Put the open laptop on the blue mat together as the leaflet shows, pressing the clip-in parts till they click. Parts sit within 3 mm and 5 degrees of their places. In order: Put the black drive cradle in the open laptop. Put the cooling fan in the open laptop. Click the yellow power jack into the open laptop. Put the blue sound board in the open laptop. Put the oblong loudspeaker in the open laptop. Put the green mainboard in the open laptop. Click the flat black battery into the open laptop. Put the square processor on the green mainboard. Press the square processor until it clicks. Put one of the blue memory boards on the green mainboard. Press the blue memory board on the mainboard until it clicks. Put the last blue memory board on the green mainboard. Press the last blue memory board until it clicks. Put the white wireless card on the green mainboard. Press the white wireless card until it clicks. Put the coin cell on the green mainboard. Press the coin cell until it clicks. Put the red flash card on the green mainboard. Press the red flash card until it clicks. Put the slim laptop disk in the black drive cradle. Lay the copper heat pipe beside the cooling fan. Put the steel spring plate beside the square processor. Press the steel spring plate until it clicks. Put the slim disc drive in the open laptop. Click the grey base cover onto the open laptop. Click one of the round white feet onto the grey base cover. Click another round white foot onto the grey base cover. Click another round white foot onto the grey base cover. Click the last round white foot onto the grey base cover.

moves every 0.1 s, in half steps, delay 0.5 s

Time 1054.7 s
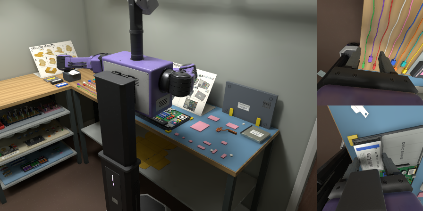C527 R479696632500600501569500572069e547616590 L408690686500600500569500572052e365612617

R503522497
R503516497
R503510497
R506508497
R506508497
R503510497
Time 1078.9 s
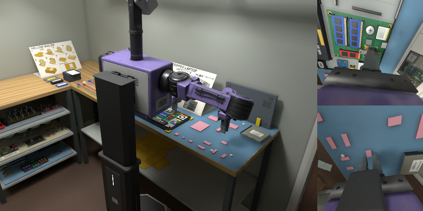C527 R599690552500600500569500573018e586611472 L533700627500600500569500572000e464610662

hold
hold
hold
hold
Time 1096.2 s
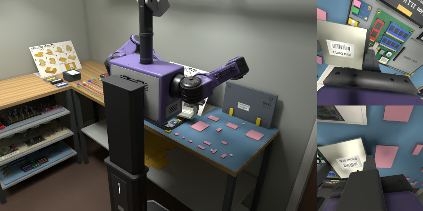C527 R562693610498600501586502449000e598593548 L531693627503600499413503550000e464590650

R393496562506516506500e426516554 L426496557497516497500e401516497
R393496562506516506500e424518551 L426498557496516496500
R393498562506514506500e417522550 L426500557496514496500
R394500564506512506500e414526544 L428502555496512496500
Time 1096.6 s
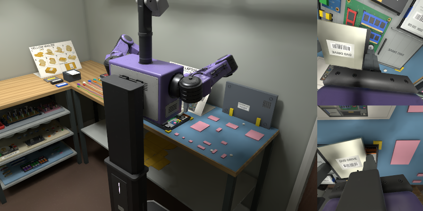C527 R547693619498600501582502443000e588595559 L517693639503600498418503557000e447591653

R397504564506512506500e414536538 L429506554496512499500
R402508561507510504500e415546534 L434510547496510499500
R419516552e429552523 L448520535e462512487
R441524540e446550514 L465526518e470518490
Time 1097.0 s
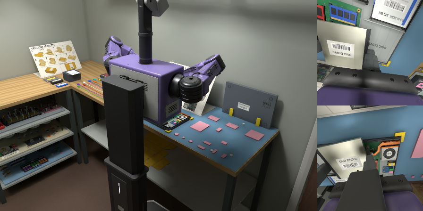C527 R532693628498600501577502436000e578597566 L504693650503600498423503563000e434593652

R463518525e469538508 L486520503
hold
R486498508504502504500
L511496486
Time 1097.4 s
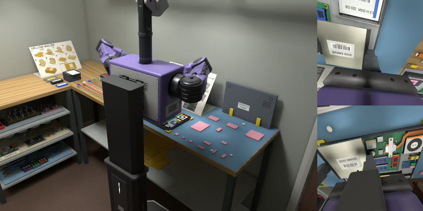C527 R517695638498600501573502431000e563603574 L490694662502600498427503568000e420596649

hold
hold
hold
hold
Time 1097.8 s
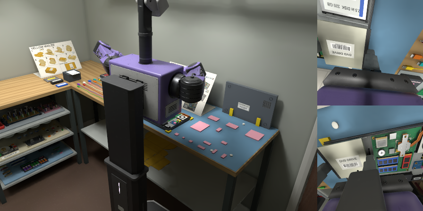C527 R512698641498600501572502431000e556610575 L486698665502600498427503569000e416599647

hold
R486502506506502503500 L510504484494504494500
R483508503506504503500e503514497 L510510484496506493500
R483514503506504503500e503520497 L510516484
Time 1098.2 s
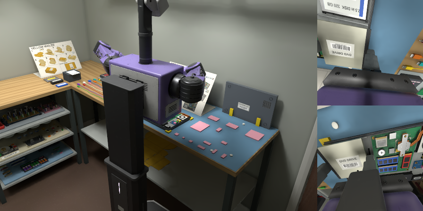C527 R512698641498600501572502431000e556610575 L486698665502600498427502569000e416599647

R484514504506504503500e504522496 L510514484
R487508504e503514497 L511510483
R487502504e501508499 L510504482
R486502503 L507502479
R483502503 L506502480
R483502503 L507504482
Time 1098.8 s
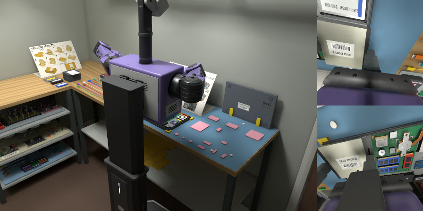C527 R511700640499600502571502430000e556612575 L486700665503600499429503570000e416599647

R484504504 L508504483
R486506506 L510506484
R487504507 L511504486
R490504507 L511504486
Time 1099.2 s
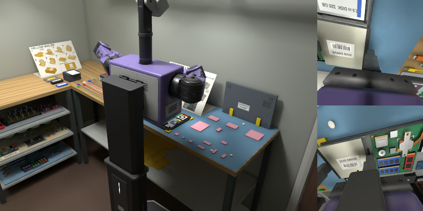C527 R511701640500600503571502429000e556614575 L485701664504600499429503570000e416600647

R490504510 L513504487
hold
hold
hold
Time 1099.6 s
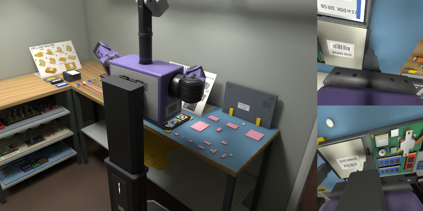C527 R511702639499600502571502429000e556614575 L485702664503600499429503570000e416600648

R494500506 L508500492
R499498501 L506500494
R503498497 L503498497
R506496494 L500498497
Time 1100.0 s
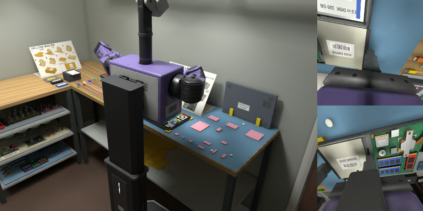C527 R511702639499600502571502429000e556615575 L485702664503600498429503570000e417600648

R504486496
R504474496 L501498496
R500462497 L504500496
R500456500 L507500493
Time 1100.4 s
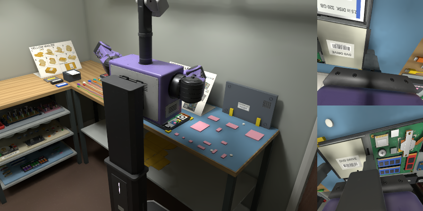C527 R511702639498600503571503429000e557614575 L485702664504600497429504570000e416600648

R500460500 L507500493
R500466500 L508500492
R501480499
L504500496
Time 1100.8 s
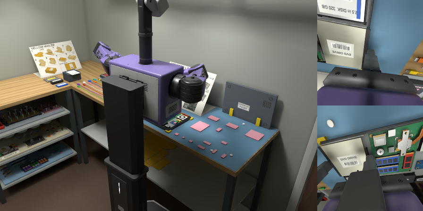C527 R512698638498600504570505429000e559611574 L485702664505600497429506570000e415600647

L499498501
L493494507
L492478508
L492464506
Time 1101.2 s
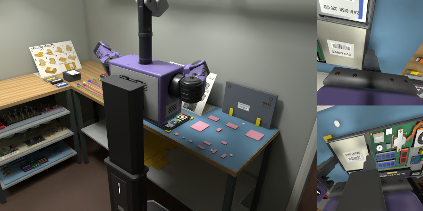C527 R511692639498600504570505429000e560606574 L486702663505600497429505570000e416600648

L496460501
L499468499
L500480500
hold
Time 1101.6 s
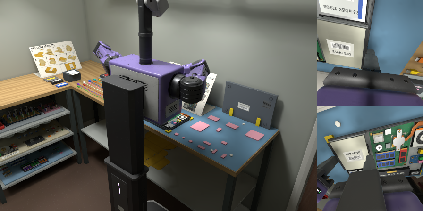C527 R512692638497600504570505429000e561606574 L485702664505600497429506570000e416600647

hold
hold
L499482501504500507500
L499466501507500510500
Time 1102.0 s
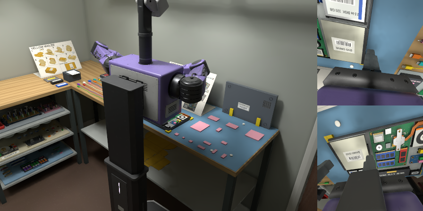C527 R511692638498600504570505429000e561606574 L485695664505600497429506570000e412599645

L499466501507500510500
hold
L500496500
hold
hold
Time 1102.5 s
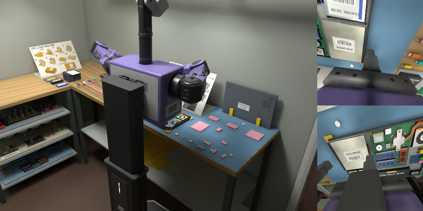C527 R511692639498600504570505429000e560606574 L484693665503600498429504570000e412598645

B500500499
B500500489
B500500472
R503500500 L503500500 B500500453
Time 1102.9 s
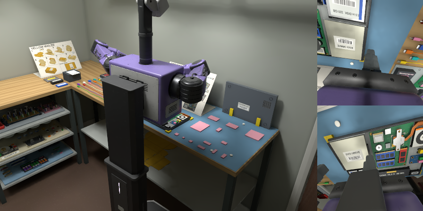C527 R512692638498600504570505429000e560606574 L484690665500600500429500570000e412597645

B501500441
R507500498 L507500498 B501500436
B501500440
B500500451
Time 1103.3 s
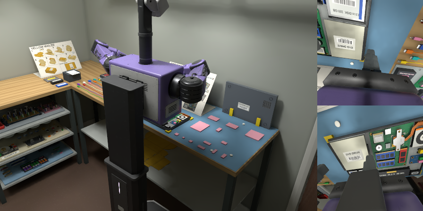C527 R513692638498600504569505428000e562606572 L486690665500600500430500572000e416597648

R496498499 L496498499 B500500469
hold
R494498503 L495500501
R496500502
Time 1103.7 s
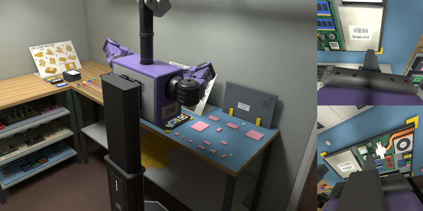C527 R529692633498600504558505419000e567606561 L506690663500600500441500581000e432597655

hold
hold
L501498498
hold
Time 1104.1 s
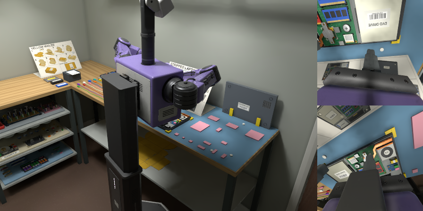C527 R540692627498600505550505413000e570606552 L520690660500600500450500586000e445596660

hold
hold
hold
hold
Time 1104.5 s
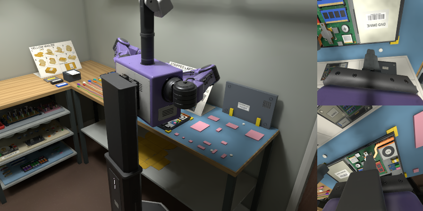C527 R539692628499600505550505414000e570606553 L519690660500600500449500586000e444597660

R525498489502498497500 L515498490501500498500
R554496478504498493500 L532496481503498495500
R596494463507496488500e562472457 L552496470506496490500
R622492453509496484500e572466445 L569494461509494484500
